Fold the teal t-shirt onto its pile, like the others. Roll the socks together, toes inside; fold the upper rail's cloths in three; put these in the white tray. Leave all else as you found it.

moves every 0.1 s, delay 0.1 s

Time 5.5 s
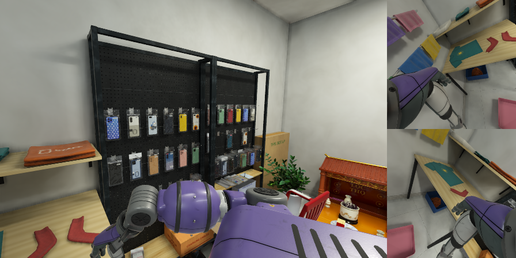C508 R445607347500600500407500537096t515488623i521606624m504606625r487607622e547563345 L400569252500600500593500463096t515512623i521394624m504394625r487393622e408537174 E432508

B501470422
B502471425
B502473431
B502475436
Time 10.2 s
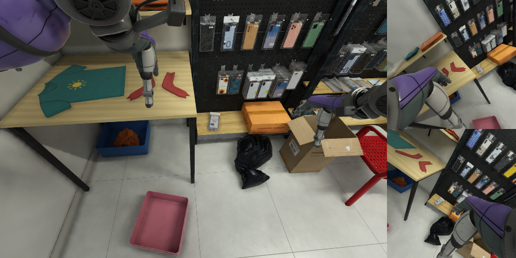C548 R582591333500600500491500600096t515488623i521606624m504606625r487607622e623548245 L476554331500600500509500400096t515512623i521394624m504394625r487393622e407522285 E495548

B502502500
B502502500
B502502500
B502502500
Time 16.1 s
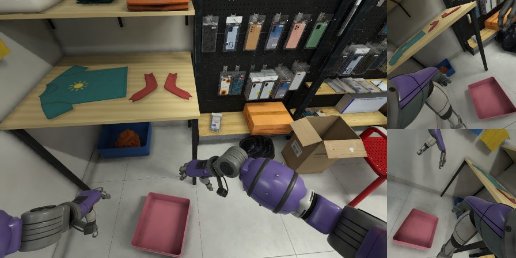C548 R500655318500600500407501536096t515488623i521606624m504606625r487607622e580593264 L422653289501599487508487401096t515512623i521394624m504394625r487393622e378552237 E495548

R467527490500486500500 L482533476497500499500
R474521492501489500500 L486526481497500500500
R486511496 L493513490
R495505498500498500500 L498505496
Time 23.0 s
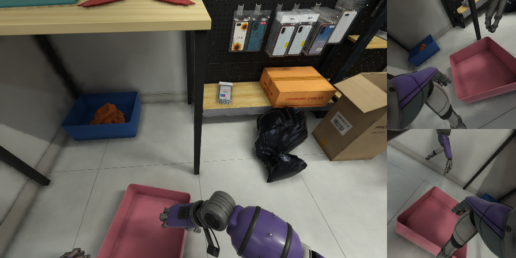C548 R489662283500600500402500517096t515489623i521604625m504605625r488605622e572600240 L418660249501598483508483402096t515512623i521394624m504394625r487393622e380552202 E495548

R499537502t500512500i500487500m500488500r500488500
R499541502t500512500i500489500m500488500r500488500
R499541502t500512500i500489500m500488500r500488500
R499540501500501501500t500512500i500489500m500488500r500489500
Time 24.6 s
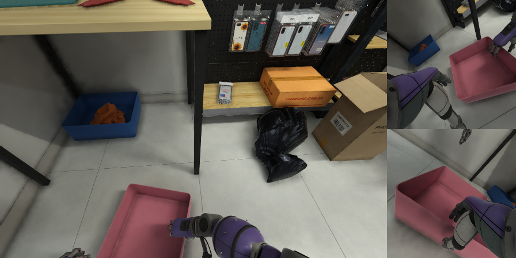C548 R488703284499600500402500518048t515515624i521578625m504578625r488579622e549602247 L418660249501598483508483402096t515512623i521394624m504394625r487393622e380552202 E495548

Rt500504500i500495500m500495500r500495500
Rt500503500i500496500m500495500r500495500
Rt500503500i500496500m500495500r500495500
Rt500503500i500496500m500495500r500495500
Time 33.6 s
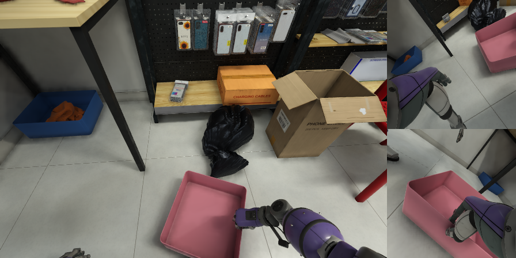C548 R549701293500600500402500518000t515537623i521550624m504548625r487546621e577596247 L417660249501598483508483402096t515512623i521394624m504394625r487393622e379552202 E495548

Rm500492495r501497499
hold
hold
R500501500t500516495i499490496m502496498r500498499
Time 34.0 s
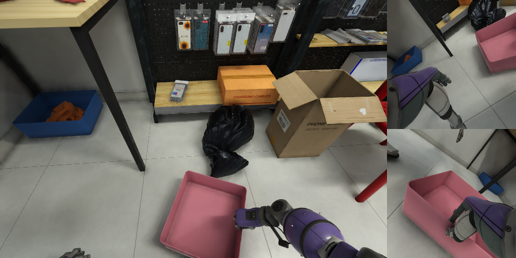C548 R550701292500600500402500518000t515537624i521550624m502548625r488546622e578596246 L418660249501598483508483402096t515512623i521394624m504394625r487393622e380552202 E495548

R500503500t500502500i500499500m501499500r500500499
R500504500t500499500i500501500m501501500r500501500
R500503500i500502500m500502500r500502500
R500502500t500499499i500502500m501503500r500503500
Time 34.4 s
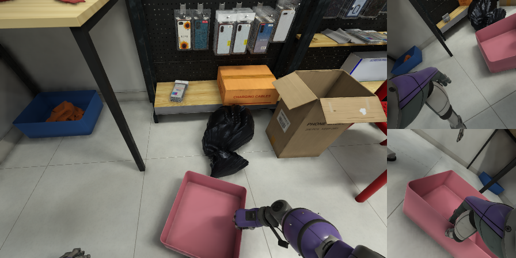C548 R550703292500600500402500518001t515534624i521551625m503549625r487547621e576596247 L418660249501598483508483402096t515512623i521394624m504394625r487393622e380552202 E495548

Rt500498499i500503500m501503500r500503500
R500501500t500493500i500509500m500511500r500510500
Rt500487500i500514500m500513499r500519501
Rt500484501i500519501m500516500r500522501
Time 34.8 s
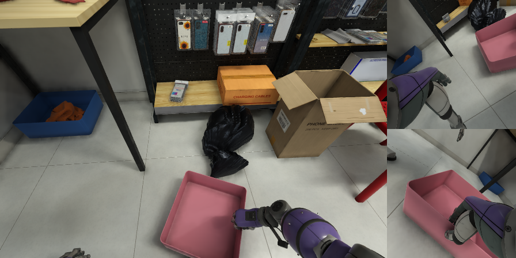C548 R550703292500600500402500518012t515530624i521557625m504557625r487554621e575596248 L418660249501598483508483402096t515512623i521394624m504394625r487393622e380552202 E495548

Rt500484501i500519501m500516501r500521500
Rt500491500m500515500
R500498500t500497500m500510500r500507499
R500490501
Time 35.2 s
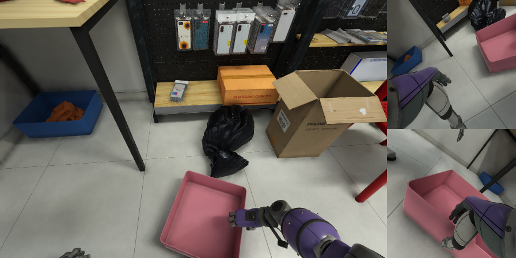C548 R550703293500600500402500518048t515514624i521578626m504576625r487578622e575597248 L418660249501598483508483402096t515512623i521394624m504394625r487393622e380552202 E495548

R501479500
R501466500
R500457500
R499454499
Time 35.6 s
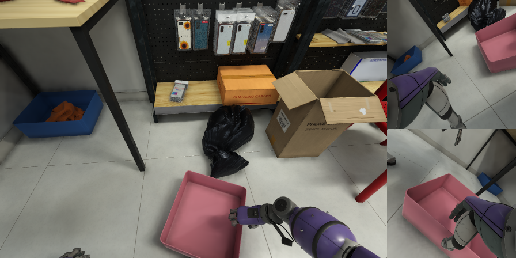C548 R550690293501600500402501518050t515514625i521579626m504579625r487580621e590591241 L418660249501598483508483402096t515512623i521394624m504394625r487393622e380552202 E495548

R499459499
R499476499
R500490500
R500499500
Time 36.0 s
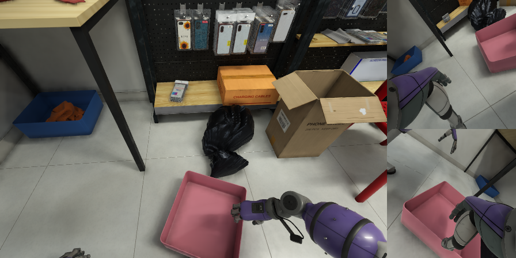C548 R549679292500600500402500518050t515514625i521579626m504579625r487580621e598586239 L418660249501598483508483402096t515512623i521394624m504394625r487393622e380552202 E495548

hold
hold
R500499500 L500498500
R500495500e500495500 L500495500e501497497
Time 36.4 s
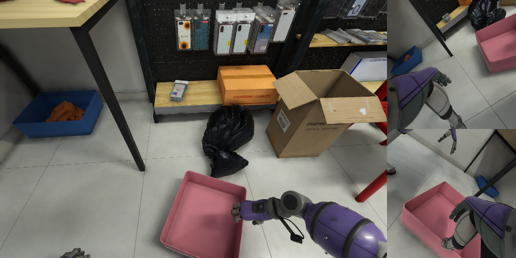C548 R550679292500600500402500518050t515514625i521579626m504579625r487580621e598586239 L418660249501598483508483402096t515512623i521394624m504394625r487393622e380552202 E495548

R500492500e498493498 L500492500e502494494
R500488501e496491497 L500489500e502491493
R500486500e496489496 L500486500e502488493
R500481501e496484496 L500481500e502485492
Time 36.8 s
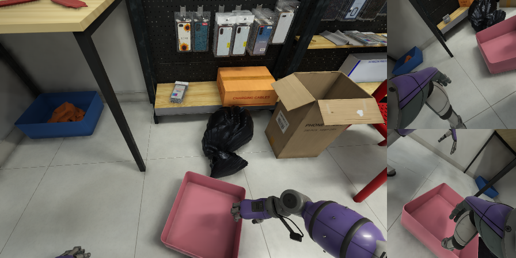C548 R550678294500600500402500518050t515514625i521579626m504579625r487580621e598587239 L417660250501598483508483402096t515512623i521394624m504394625r487393622e380553202 E495548

R500478500e496482496 L500478500e502482492
R500475501e497480495 L500476500e501479493
R500474501501500500500e498479495 L500475501501500500500e501478493
R500476500e497479496 L500476501e502480493
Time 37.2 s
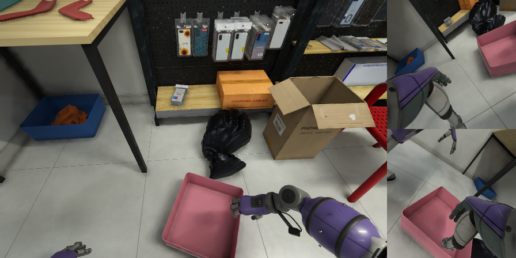C548 R549678297500600500402500518050t515514625i521579626m504579625r487580621e596589240 L417659253501599483508483402096t515512623i521394624m504394625r487393622e380554201 E495548

R500477500e495479497 L500477500e502480493
R499477500e494479498 L500477500e502480493
R500478500e494479498 L500478500e503481493
R500479500e494479498 L500479500e503482493
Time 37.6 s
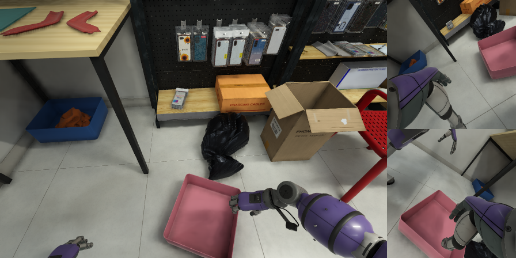C548 R549678301500600501402500518050t515514625i521579626m504579625r487580621e594590242 L417660257501599484508484402096t515512623i521394624m504394625r487393622e381556202 E495548

R500478501e494479499 L500478500e503482493
R500479501e494479499 L500479500e503482493
R501480500e494480499 L500480500e503482494
R500480500e494479499 L500480501e503483495
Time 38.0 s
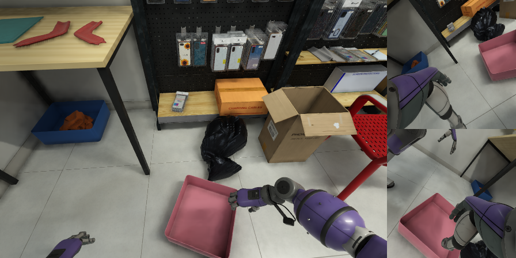C548 R549680304500600501402500518050t515514625i521579626m504579625r487580621e592592245 L417661260501599484508484402096t515512623i521394624m504394625r487393622e382559203 E495548

R500478500e495479499 L500478500e502481495
R500478500e495479499 L500478500e502481495
R500478500e496479498 L500477500e502480495
R499478500e496479499 L500478500e502481495
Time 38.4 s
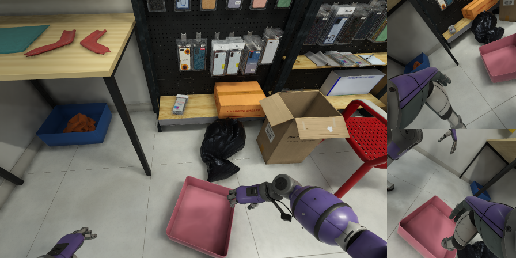C548 R548681307500600501402500518050t515514625i521579626m504579625r487580621e589593247 L416662263501599484508484402096t515512623i521394624m504394625r487393622e382561204 E495548

R500480500e496480499 L500480500e502483496
R500479500e496480499 L500480501e502482497
R500480500e495480499 L500480500e502482497
R500479500e496480499 L500479500e501481496
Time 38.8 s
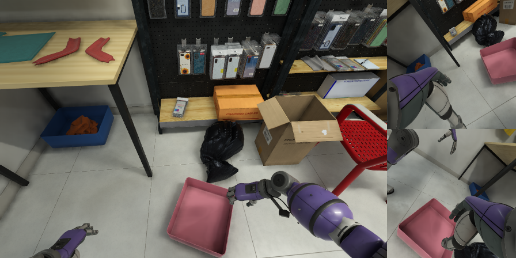C548 R548681310500600501402500518050t515514625i521579626m504579625r487580621e587594249 L416663266501599484508484402096t515512623i521394624m504394625r487393622e383563204 E495548

R500478500e497480499 L500478500e501481496
R500479500e497480499 L500478500e501481497
R500481500e497480500 L500480500e501482497
R500479500e498480499 L500479500e501481497
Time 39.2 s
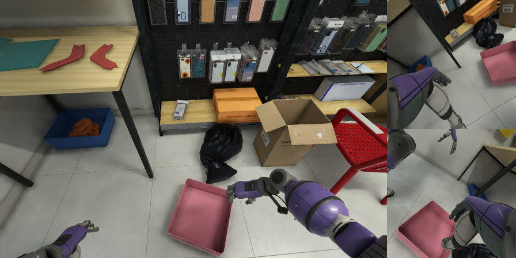C548 R548682313500600501402500518050t515514625i521579626m504579625r487580621e585594251 L416663269501599484508484402096t515512623i521394624m504394625r487393622e383563205 E495548

R500479500e498480499 L500479500e501481497
R500478500e498480499 L500478500e501481497
R500477500e498480499 L500478500e501481497
R500478500e498480499 L500478500e500480498
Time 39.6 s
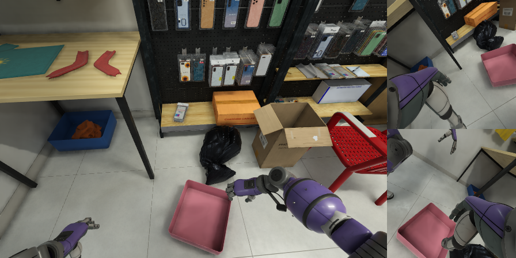C548 R548681314500600501402500518050t515514625i521579626m504579625r487580621e585595253 L416663270501599484508484402096t515512623i521394624m504394625r487393622e383565206 E495548

R500478500e498480499 L500478500e500480498
R500478500e498480499 L500478500e501480498
R500478501e497479500 L500479501e501481497
R500479500e497479500 L500479500e501481497
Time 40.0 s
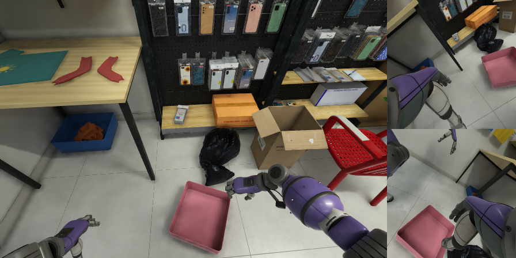C548 R547681317500600501402500518050t515514625i521579626m504579625r487580621e583594254 L415663273501599484508484402096t515512623i521394624m504394625r487393622e384565207 E495548

R500478500e497479500 L500478500e501480497
R500477500e497479499 L500477500e501480497
R500477500e497478499 L500477501e501480497
R500478500e496478500 L500478500e502481496
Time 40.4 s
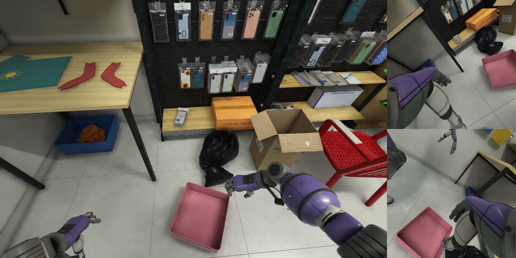C548 R547681319500600501402500518050t515514625i521579626m504579625r487580621e582596256 L415662275501599484508484402096t515512623i521394624m504394625r487393622e384567208 E495548

R500477500e495477500 L500477500e502480495
R500479500e493477501 L500479499e503482495
R500483499e491478502 L500483499e505485495
R499487499e488479504 L500486499e506487496
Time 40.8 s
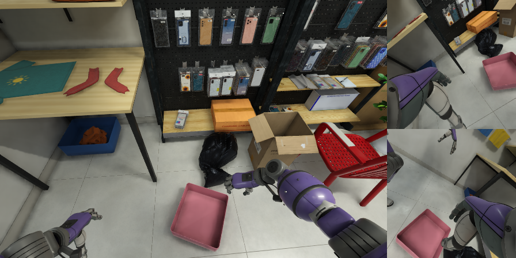C548 R547682322500600501402500518050t515514625i521579626m504579625r487580621e580597259 L415664278501599484508484402096t515512623i521394624m504394625r487393622e385569209 E495548

R500490499e491484503 L500489499e505490496
R500494498499500500500e494491501 L500494499499500500500e503495497
Re497497499 L500497499e502499497
R500499499 L501498499
